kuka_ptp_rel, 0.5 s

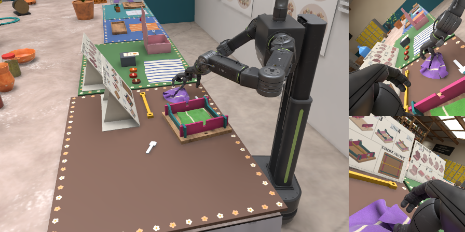R joints 42 35 -71 106 -9 -73 97, 564 -107 66, 43 12 -90, 87 -32 37, 27, tips 13 20 104, 20 59 105, 5 60 105, -8 34 55, -18 33 50. L joints 75 72 -75 120 94 -46 -11, 472 189 232, 10 -14 -98, -56 81 -17, 50, tips 13 -8 105, 20 -71 105, 6 -70 105, -8 -33 55, -18 -34 49. Torso joints 739. Base. Camera 493 1516 851, 5 -85 -52, -100 -4 -2

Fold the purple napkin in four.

R: PTP_REL {A1 -0.42, A2 -4.97, A3 -2.04, A4 -7.71, A5 -6.75, A6 0.04, A7 0.90}
R: GRIP(27.8)
